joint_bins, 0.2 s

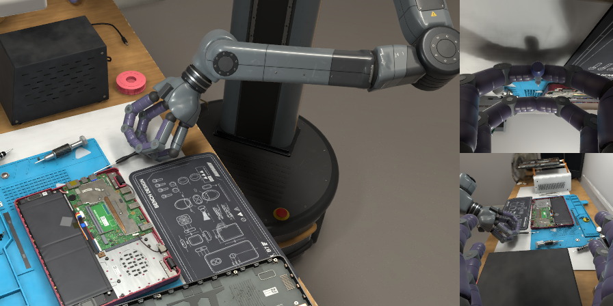R joints -19 29 44 113 -75 83 -146, 501 -374 261, 61 73 -29, 75 -66 -9, 151, tips 22 -87 176, 22 87 176, -22 87 176, -22 -87 176. L joints 53 36 -74 109 -144 54 126, 589 -112 32, 54 -45 -71, 64 77 0, 4, tips 22 13 156, 22 -10 155, -22 -7 154, -22 7 154. Torso joints 557. Camera 1526 309 1039, -70 -17 -70, -31 95 9

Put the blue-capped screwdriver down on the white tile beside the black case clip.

128 128 128 128 128 128 128 255 128 128 128 128 128 128 128 128 128 128 128 128 130 128 124 127 127 126 130 0 128 128 128 128 128 128 128 128 128 128 128 128 128
